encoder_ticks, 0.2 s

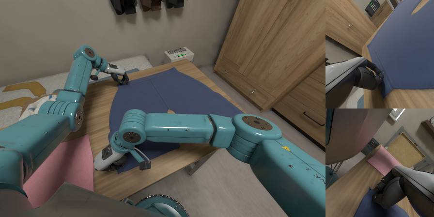R joints 79 -12 -93 93 80 -59 -23, 247 205 259, 0 0 -100, -57 82 0, 0, tips 14 29 123, 20 42 123, 4 42 123. L joints 60 27 2 56 48 -84 -63, 654 386 259, 7 5 -100, -68 74 -1, 0, tips 17 -59 116, 21 -64 123, 5 -37 120. Torso joints 191. Base. Head 15 52. Camera 192 19 720, 60 16 -79, 26 -97 0
2944,1909,989,3104,2955,1380,1784,0,14,29,123,20,42,123,4,42,123,2729,2351,2070,2690,2599,1094,1333,0,17,-59,116,21,-64,123,5,-37,120,191,0,0,2048,2218,2640

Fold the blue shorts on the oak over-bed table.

2940,1911,987,3100,2955,1384,1779,0,19,64,109,17,24,112,5,35,118,2731,2350,2069,2679,2598,1099,1328,0,20,-73,107,20,-50,118,5,-35,118,191,0,0,2048,2218,2640
